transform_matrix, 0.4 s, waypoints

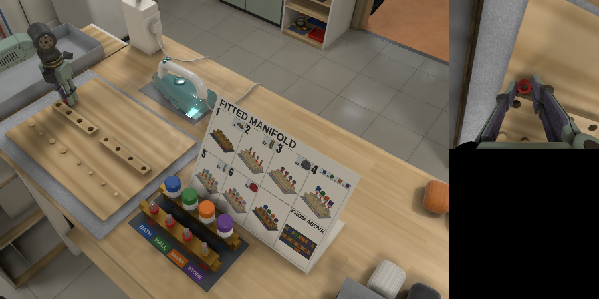R 689 289 32, 0 0 -100, 35 -94 0, 28. Base. Camera 260 -825 981, 48 43 -76, 65 -76 -1
matrix: 0.936 0.351 0.002 0.689 0.351 -0.936 0.000 0.289 0.002 0.001 -1.000 0.032; gripper: 0.028
base: 0.000 0.000 0.000

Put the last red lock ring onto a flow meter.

matrix: 0.936 0.351 0.002 0.689 0.351 -0.936 -0.001 0.289 0.002 0.001 -1.000 0.032; gripper: 0.000
